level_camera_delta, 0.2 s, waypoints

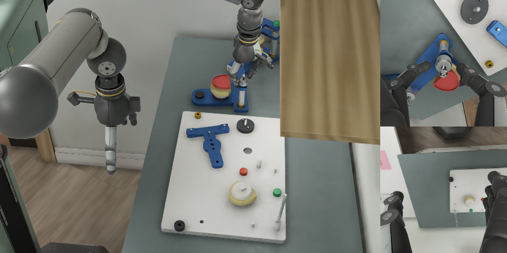R -163 844 822, 0 100 0, 9 0 100, 126, tips 0 -75 145, 23 74 147, 0 74 147, -23 74 147. L 172 1083 1343, -1 100 1, -77 0 -63, 40, tips 0 30 145, 23 -103 129, 0 -28 147, -23 -98 133. Base. Camera 1223, 0 70 72, 100 0 0

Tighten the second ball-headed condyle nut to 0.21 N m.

R500500500500500500500 L500502500499500499499t500499500m500502500r500495496 B500500500
